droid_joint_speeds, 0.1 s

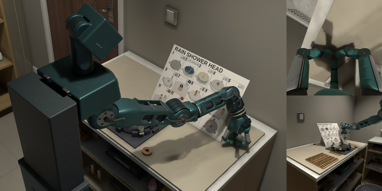R joints 17 60 37 -38 -83 -109, 637 -239 24, 0 0 -100, -4 100 0, 11, tips 0 -14 136, 12 7 136, -12 7 136. Torso joints 561. Base. Camera -505 -732 1171, 58 54 -61, 69 -72 3

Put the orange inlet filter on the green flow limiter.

[0.01, 0.11, 0.54, 0.02, -0.51, -0.40, 1.00, 0.000, 0.000, 0.000, 0.000, 0.000, 0.000, 0.000, 0.000, 0.000, 0.000, 0.000, 0.000, 0.00]
